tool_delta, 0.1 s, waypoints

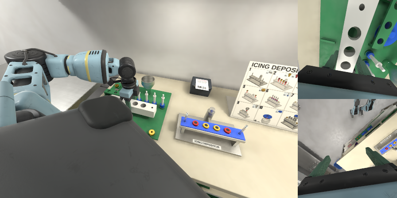R 424 103 -125, 0 100 0, -67 0 75, 110. L -90 447 446, 0 100 0, 31 0 95, 52. Base. Head 48 43. Camera 1408, 0 68 73, 100 0 0

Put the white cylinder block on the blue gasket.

R500499501500500500500 L490499447500500500488 B500500500 E500500
